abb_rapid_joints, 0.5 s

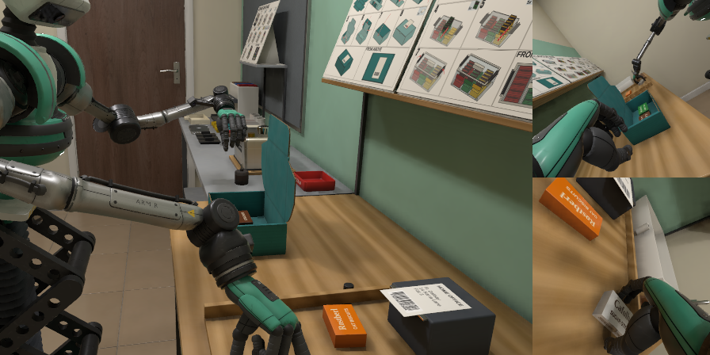R joints 36 86 -50 104 34 -66 62, 445 -547 28, -21 -32 -93, 84 -54 0, 65, tips 15 7 125, 24 86 125, 6 87 125, -10 40 66, -21 39 59. L joints 48 39 -8 68 106 -102 -73, 526 277 170, -2 -50 -87, -7 87 -50, 21, tips 15 -29 124, 21 -65 125, 4 -65 125, -13 -66 122, -28 -67 109. Torso joints 216. Base. Camera 313 -1041 459, 24 93 -28, 97 -24 3
T_ROB_R: MoveAbsJ [36.1,85.5,-50.4,103.9,34.1,-66.3,62.3], vmax, fine, tool0;
T_ROB_R: g_MoveTo 64.7;
T_ROB_R: Set_thumb [15.0,6.9,124.6];
T_ROB_R: Set_index [23.7,86.4,125.1];
T_ROB_R: Set_middle [6.2,86.8,125.4];
T_ROB_R: Set_ring [-9.9,40.0,65.8];
T_ROB_R: Set_little [-21.0,39.0,59.3];
T_ROB_L: MoveAbsJ [48.3,39.4,-8.2,68.2,106.4,-102.4,-73.4], vmax, fine, tool0;
T_ROB_L: g_MoveTo 21.1;
T_ROB_L: Set_thumb [14.8,-28.6,124.2];
T_ROB_L: Set_index [21.1,-64.5,124.9];
T_ROB_L: Set_middle [4.2,-64.8,125.1];
T_ROB_L: Set_ring [-12.7,-65.7,121.9];
T_ROB_L: Set_little [-27.6,-67.2,109.0];
Set_torso [216.0];
Set_base [0.0,0.0,0.0];

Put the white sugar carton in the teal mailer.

T_ROB_R: MoveAbsJ [36.0,85.3,-50.4,103.7,34.0,-66.2,62.4], vmax, fine, tool0;
T_ROB_R: g_MoveTo 57.0;
T_ROB_R: Set_thumb [15.0,10.9,124.6];
T_ROB_R: Set_index [24.1,79.9,125.9];
T_ROB_R: Set_middle [6.2,81.8,125.4];
T_ROB_R: Set_ring [-10.0,39.9,65.9];
T_ROB_R: Set_little [-21.3,39.1,58.6];
T_ROB_L: MoveAbsJ [48.4,39.4,-8.3,68.2,106.4,-102.4,-73.4], vmax, fine, tool0;
T_ROB_L: Set_thumb [15.4,-28.5,124.2];
T_ROB_L: Set_index [21.1,-64.0,124.9];
T_ROB_L: Set_middle [4.5,-65.0,124.8];
T_ROB_L: Set_little [-27.3,-66.9,108.7];
